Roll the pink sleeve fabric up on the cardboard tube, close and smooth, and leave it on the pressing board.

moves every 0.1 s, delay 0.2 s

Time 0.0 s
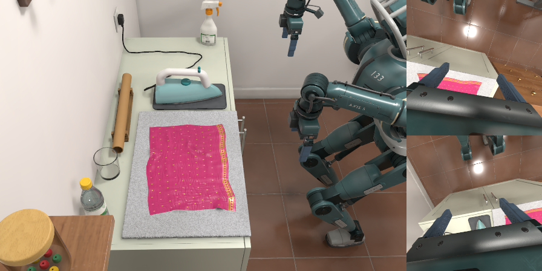C548 R579700543499600500503500400110e620658606 L571710429499600500503500400110e641662405

hold
B501501500
B505505500
B511510500
B517515500
B522520500
B526524499
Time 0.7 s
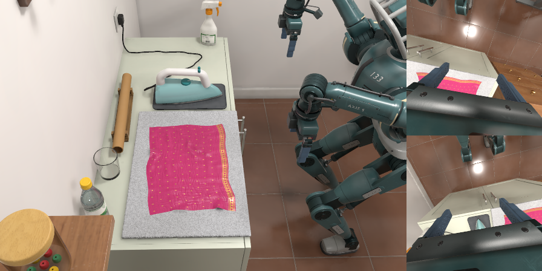C548 R578700542499600500503500400110e618658604 L569710428499600499503499400110e639662403

B530528499
B533531500
B536533500
B538535499
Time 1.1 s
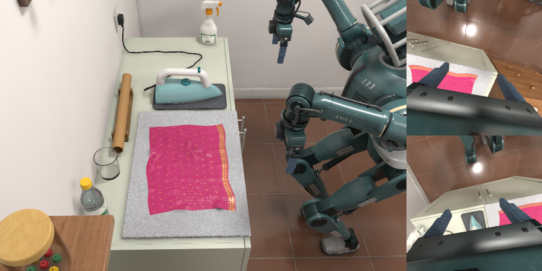C548 R566700531499600500503500400110e607658594 L558710417499600500503500400110e628662392

B540537499
B541537500
B540537500
B539536499
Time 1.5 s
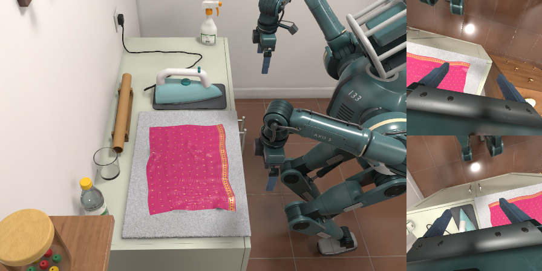C548 R550700516499600500503500400110e591658578 L542710402499600500502500400110e612662377

B538535499
B536533500
B533530500
B529526500
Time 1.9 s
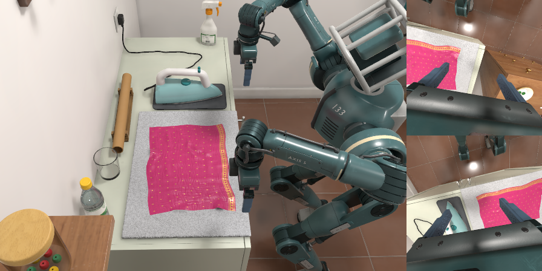C548 R535700502499600500502500400110e575658562 L527710387499600500502500400110e595662361

B524523500
B520519500
B515514499
B510509499
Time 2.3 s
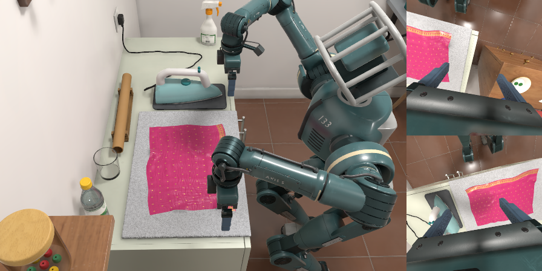C548 R520700488499600500503500400110e562658550 L512711373500600500502500400110e582662349

hold
hold
hold
hold
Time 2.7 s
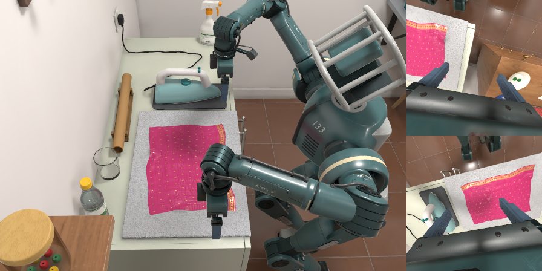C548 R516700483499600500502500400110e557658546 L507711369500600500502500400110e577662344

hold
hold
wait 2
L501500498500499500500
L503499495500498500500
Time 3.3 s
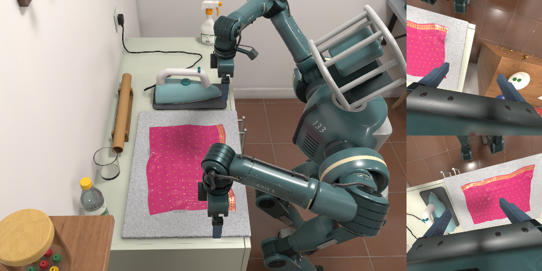C548 R516700484499600500502500400110e558658546 L507710369499600500502500400110e578662345

L505498492500496501500
L508498488501495501500
L510498485501493501500
L512499482502492501500e517503491
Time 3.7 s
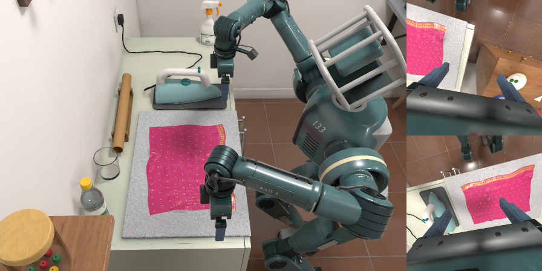C548 R516700484499600500502500400110e558658546 L509710367499600500506500400110e579662343

L515499481502491501500
L517500480503490501500
L519503479503488501500e523511485
L521505479504488500500e525513486
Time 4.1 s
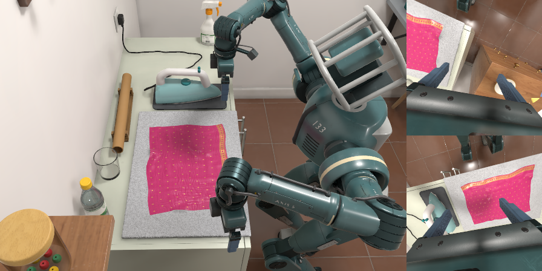C548 R516700484499600500502500400110e558658546 L515709359497600503518503402110e587664339

L522507482505488500500e525517485
L521511485507488500500e524522484
L521514488508489500500e522525484
L520516493508490499500
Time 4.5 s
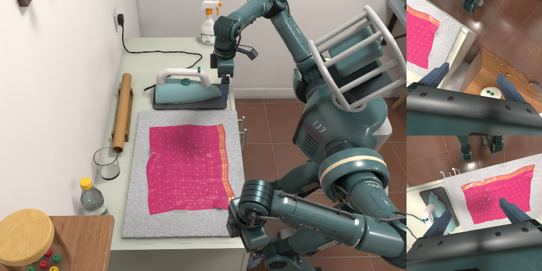C548 R516700484499600500502500400110e558658546 L524712351495599509536511407110e597671332

L518518498508491498500
L515520504509492498500
L512521510510494498500
L509521517509496498500
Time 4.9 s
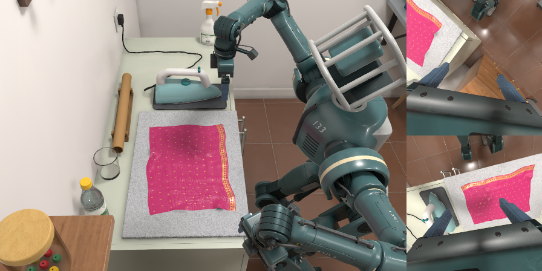C548 R516700484499600500502500400110e558658546 L532720349494598521549521415110e606683325

L506520523508498498500e495535493
L504518528508500498500e489537494
L502515532507503498500e482537496
L500511537506505498500e476534498
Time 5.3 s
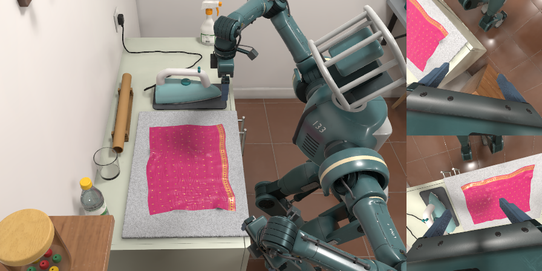C548 R516700484499600500502500400110e558658546 L535728358495594534553531421110e607700321

Re500498501 L500508540504506498500e472529502
L500505542502507500500e468523504
L501502542500508501500e466519506
L502499541498509501500e462512509
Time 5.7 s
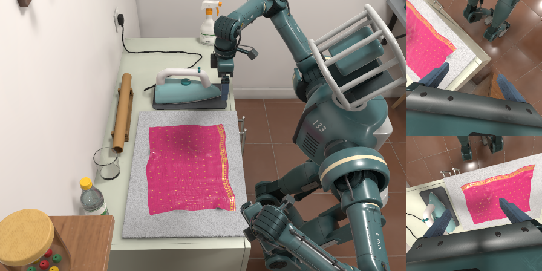C548 R516700484499600500502500400110e558658546 L535733375500591541548536420110e597714320

L503497540496509502500e461505511
L505497538495509503500e464498512
L507497534494509503500e466494513
L508496531492509504500e466490514
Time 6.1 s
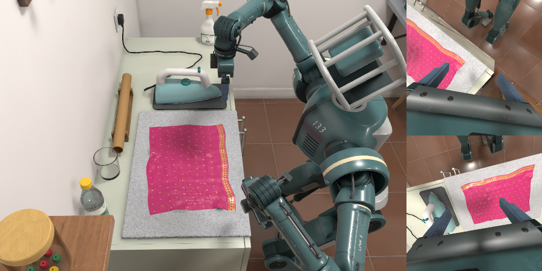C548 R516700484499600500502500400110e558658546 L536732392502593536536533413110e581720324

L508496527491508505500e467488516
L508496524491507506500e471487515
L509497520491506506500e475483515
L508498516491506506500e479481516
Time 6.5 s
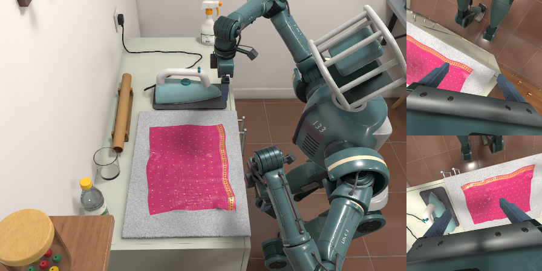C548 R516700484499600500502500400110e558658546 L540730405500597524523523405110e566716330

L507498513491505506500e482482513
L506499511492504506500e485481514
L506499508492503505500e487482513
L505499506493503505500e490484511
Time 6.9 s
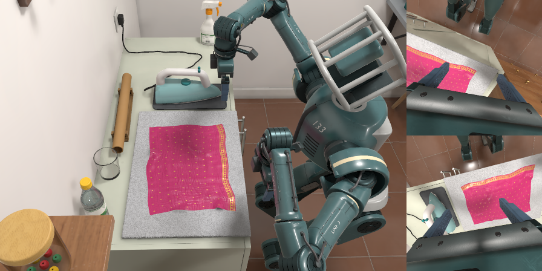C548 R516700484499600500502500400110e558658546 L543730412491599510513511402110e556708337

L503499504494502504500e492487509
L503499503496502503500e495490507
L502500502497501502500
L501500501498501502500
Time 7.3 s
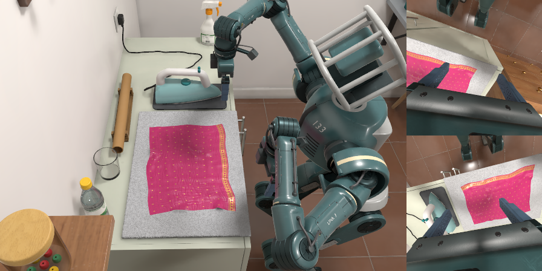C548 R516700484499600500502500400110e558658546 L545729414485599501509502400110e551701342

hold
hold
R496501502500502501496 L499501500500500500493e502497498
R490503504500505502492 L498502500500500500486e504495497
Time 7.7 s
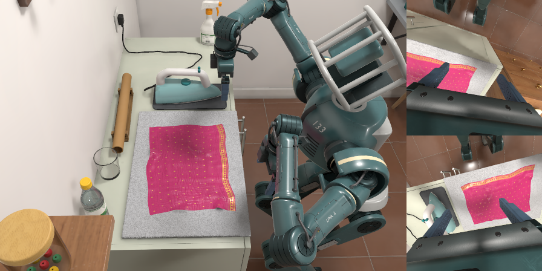C548 R516700484499600500502500400110e558658546 L545729415482598498508500400110e550699344

R482506507499509504500 L496503500e504496497
R476509509499512506495 L494504500500499500489e503497497
R469511512498516508500 L492505501e502498498
R464512513497519510496 L490506500500500500493e503499497
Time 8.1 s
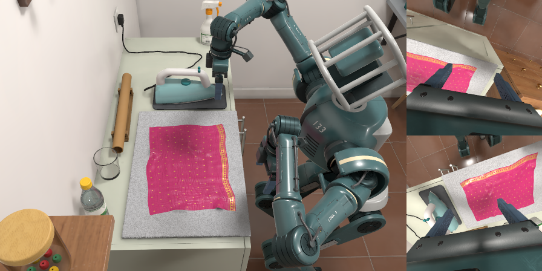C548 R512701485496600499495499400102e557659546 L544730415482598498508500400096e551698343

R459514515497520511500 L489507499e503500497
R457515517496521511496 L489507500501500500493e503500497
R457517517494522511500 L489508500
R457517517494521511496 L489508500500500500493
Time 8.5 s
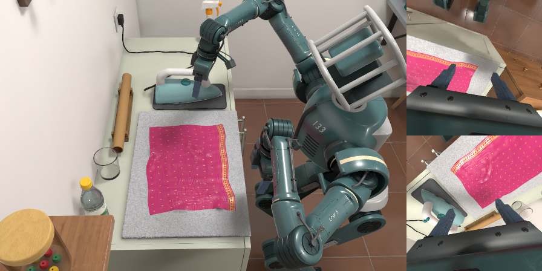C548 R494707492480598499466492406089e556661548 L540733415483598498508500400078e552697342

R459517516493520510500 L489508499
R461517515493519510496e493508501 L490509499500500500494
R462518514493518510500 L491509500
R462520514492518510496e488517504 L490510500500500500493
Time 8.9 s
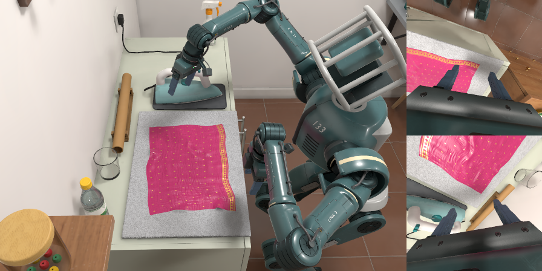C548 R476714499465594497441476423081e553665549 L535736414483599499508500400063e552699342

R460524515490518510500e486522506 L489512500
R457528517489519511496e486522503 L489514500500500500493
R456530517489519511500e485527503 L489515500
R457530516488518511495e484528501 L489515500500500500493
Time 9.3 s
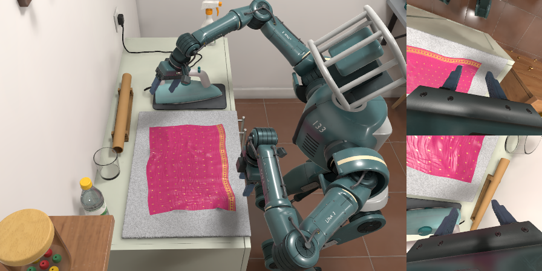C548 R459724505451587496428457446073e548672550 L531741415483599499508500400050e552702342

R459529516487517511500 L489514500
R462528514488516510496 L491514499500500500493
R467525513489514508500 L492512499
R472521511490511507496 L493511500500499500493
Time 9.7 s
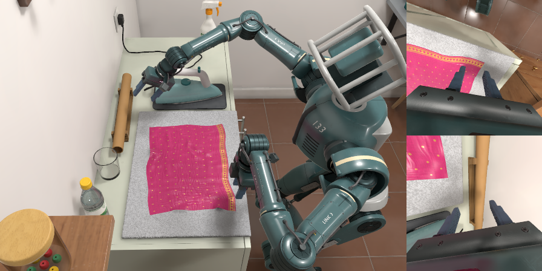C548 R441736512437578496425439475064e542683550 L526747415483599499508500400036e551705342

R480514507493507506500 L495508500
R487509504496504504500 L497505500
R494504502498502502500
hold
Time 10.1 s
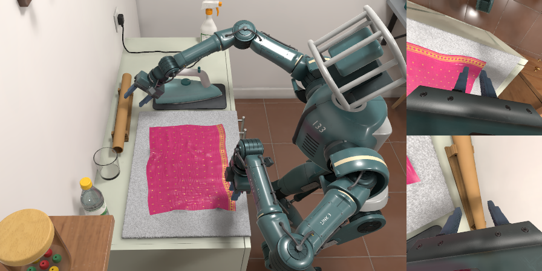C548 R430744516430571496429430494060e537691548 L523752414484599498509500400026e550708342

hold
R496504500500500500497
R491509500500501500496
R487513499
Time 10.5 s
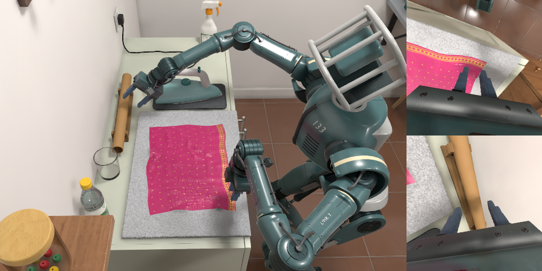C548 R429745517429571496429429496060e536692547 L523752414483599499509500400026e550708342

R486514499
R486514499
R487512499
R489511499
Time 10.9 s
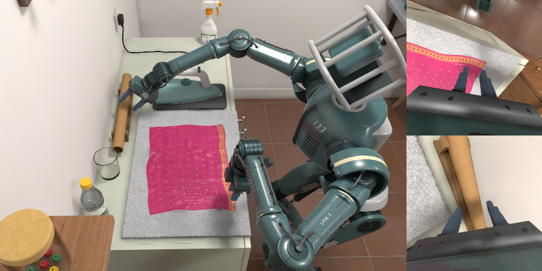C548 R423751516430571496429429497056e533697543 L523752414483599498509500400026e550708342

R490510500501500500497
R492508500
R494506500500500500491
R497504500
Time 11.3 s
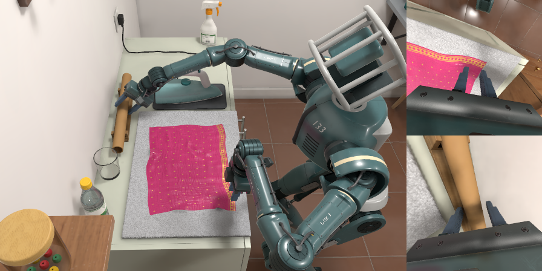C548 R419755516430571497429429496053e529703537 L523752414483599498509500400026e550708342

R500503500500500500489
R501501500
R502501500
hold
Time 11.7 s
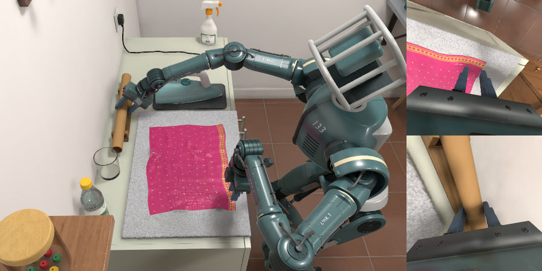C548 R417757516429571497429429496039e529706535 L523752414483599499509500400026e550708342

R501501500500500500493
R501498500500500500504
R501494500
R501487501
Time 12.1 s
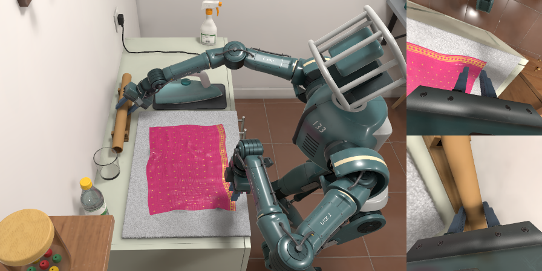C548 R418757516429571497430429496039e529705536 L523752414483599499509500400026e550708342

R502482501
R502480500
R502481499
R502486500
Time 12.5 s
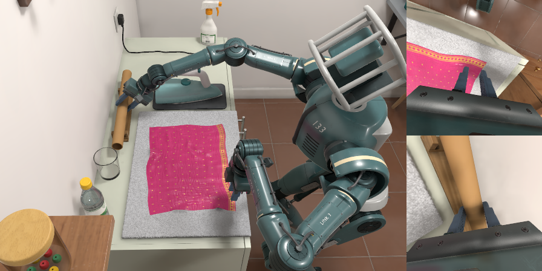C548 R419751516429571497429429496039e530703537 L523752414483599499509500400026e550708342

R501490500
R501495500
hold
hold
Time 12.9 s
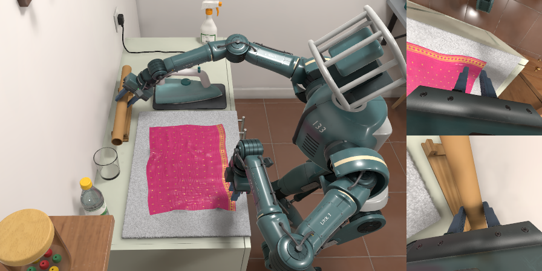C548 R419746516429571497429429496039e530699538 L523752414483599498509500400026e550708342

hold
R501488500500500499500
R502475499500500497500
R504462497500500496500
R506460495500500495500
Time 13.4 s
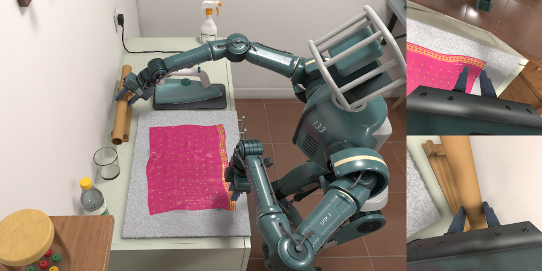C548 R420744516430571497429430496039e531698538 L523752414483599498509500400026e550708342

R509469493500500494500
R511483489500500493500
R516494477501499493500
R522498464501499493500
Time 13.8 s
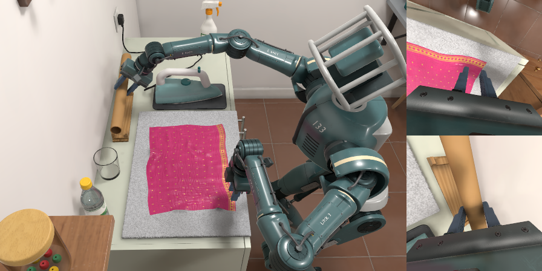C548 R423729514435576497424435496039e531692535 L523752414483599499509500400026e550708342

R529501453501500492500e503483490
R533502446500500491500e502482484
R535503444500499491500
R536504448500499491500
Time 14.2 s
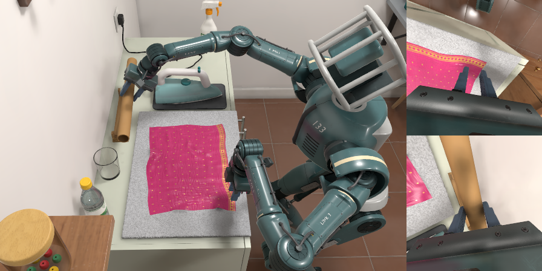C548 R430728503443582497418443495039e532686531 L523752414483599498509500400026e550708342

R535505456500500491500
R535506464500500492500
R538510469500499492500
R541514471500499491500
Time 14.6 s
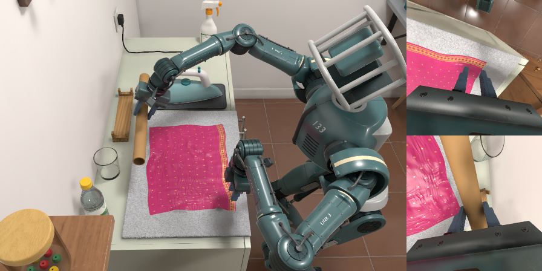C548 R447730478456590497411456494039e532681524 L523752414483599498509500400026e550708342

R543519471501499491500
R543522472501499491500e501496493
R542524475500500492500e500497493
R540525478500500492500e499500493
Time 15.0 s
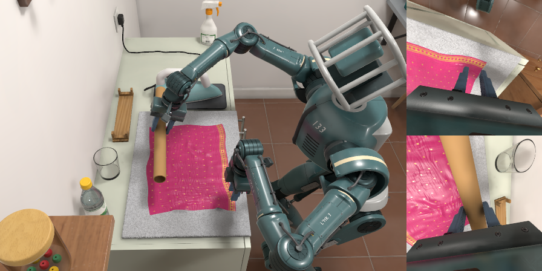C548 R464736465467594498406467493039e533678522 L523752414483599498509500400026e550708342

R536525481500499493500
R531523484500499494500
R523520489500500496500
R516517493500500497500
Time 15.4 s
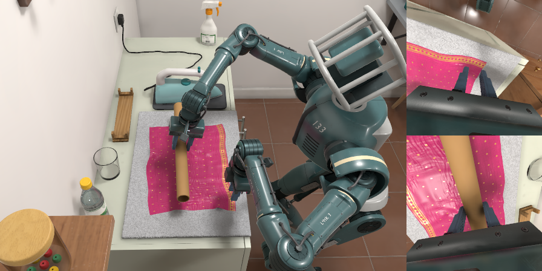C548 R482747455478598498403478492039e533678519 L523752414483599499509500400026e550708342

R509515497
R504513499
R502511500
R502510500
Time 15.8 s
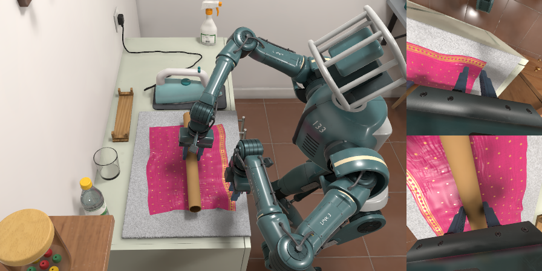C548 R489755452483598498402482492039e532680518 L523752414483599499509500400026e550708342

R501508500
R500505500
R500502500
hold
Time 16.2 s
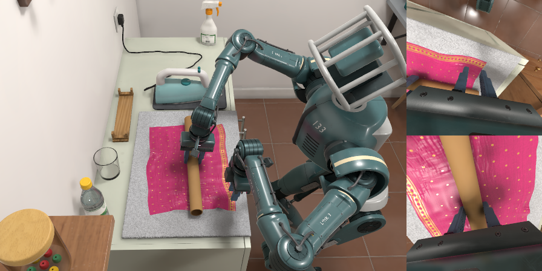C548 R490759452483598498402482492039e531682518 L523752414483599499509500400026e550708342

hold
R500501501500500499510
R501501501500500499506
hold
hold
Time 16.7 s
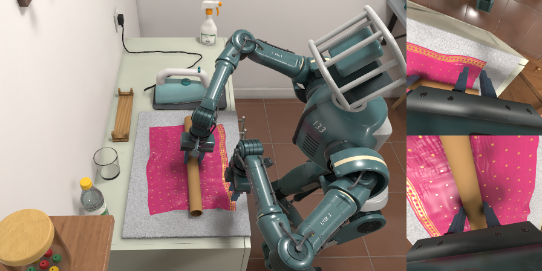C548 R490760452482598498402482492039e531682517 L523752414483599499509500400026e550708342

R499499499500500500511
hold
R500497500
R501492501
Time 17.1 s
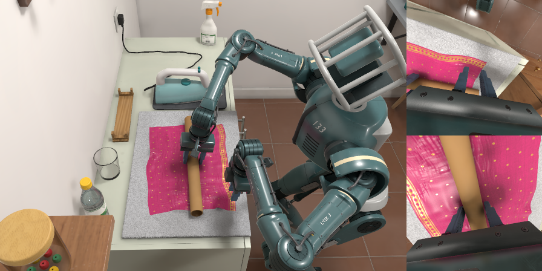C548 R490760452483599499402483492045e531682518 L523752414483599499509500400026e550708342

R502487500
R502482500
R503481500
R504483500
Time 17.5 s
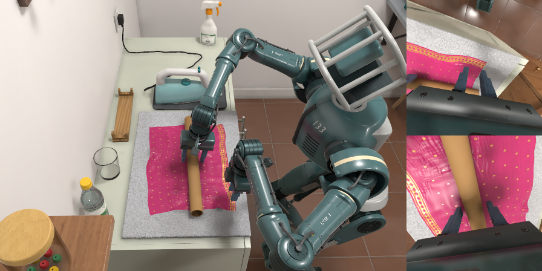C548 R490757452483599498402483492056e532681518 L523752414483599499509500400026e550708342

R506486503501497500496
R508490509502491500500
R511492517503482500495e507492519
R514494525504473500500
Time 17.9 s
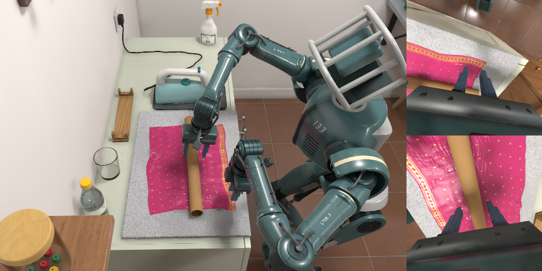C548 R492749453483599499402483490052e533677520 L523752414483599499509500400026e550708342

R517495531505467501496
R519496534506464501500
R520497534507464500496
R519499532507465500500
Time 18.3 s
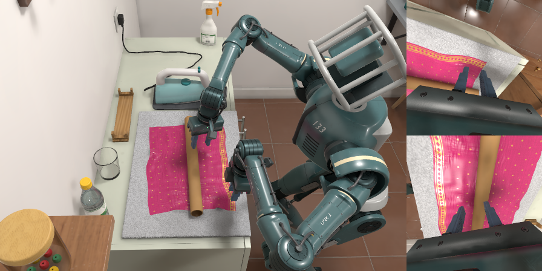C548 R498746463482598498412483455043e537675531 L523752414483599499509500400026e550708342

R518502532506465500495e515504533
R520506533506463500500e517506534
R521509534507463500496e518509534
R520510533507465500500e518512532
